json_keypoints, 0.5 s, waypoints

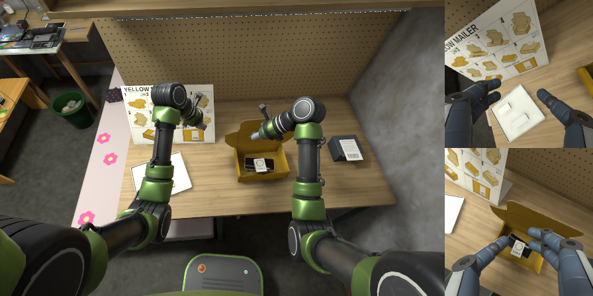R 587 -96 308, 51 21 -84, 61 -77 18, 30, tips 0 -24 145, 12 22 146, -12 23 146. L 611 175 307, 46 21 -87, -28 -89 -36, 56, tips 0 37 145, 12 -36 146, -12 -36 146. Base. Camera 101 13 974, 51 3 -86, 7 -100 0
{"right": {"points": [526.6, -120.7, 408.6, 572.4, -76.7, 303.8, 602.5, -115.0, 312.6], "thumb": [0.0, -24.0, 145.2], "index": [11.5, 22.5, 146.3], "middle": [-11.5, 22.7, 146.2]}, "left": {"points": [556.6, 149.8, 410.5, 600.7, 140.7, 292.9, 622.2, 208.6, 320.5], "thumb": [0.0, 37.3, 144.8], "index": [11.5, -36.1, 146.3], "middle": [-11.5, -36.1, 146.5]}, "base": [0.0, 0.0, 0.000]}

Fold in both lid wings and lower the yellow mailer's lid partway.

{"right": {"points": [527.0, -125.4, 408.0, 572.7, -80.9, 303.4, 602.9, -119.3, 312.0], "index": [11.5, 22.6, 146.2], "middle": [-11.5, 22.8, 146.2]}, "left": {"points": [557.1, 145.0, 411.1, 601.1, 136.3, 293.3, 622.7, 204.4, 321.4], "thumb": [0.0, 36.8, 144.9], "index": [11.5, -35.5, 146.4], "middle": [-11.5, -35.5, 146.5]}, "base": [-0.1, -120.5, -0.021]}
